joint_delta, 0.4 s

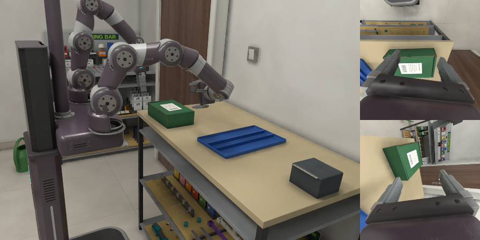R joints 12 23 49 57 -113 -86 139, 508 -77 193, 0 94 -35, 0 35 94, 94. L joints 3 4 -2 131 2 39 -17, 362 198 184, 13 -1 -99, 23 97 2, 94. Torso joints 679. Base. Camera -225 -1176 544, 48 81 -34, 86 -50 4

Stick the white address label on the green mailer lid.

R500501499499500501501500 L534447504551491490606500 B500500500
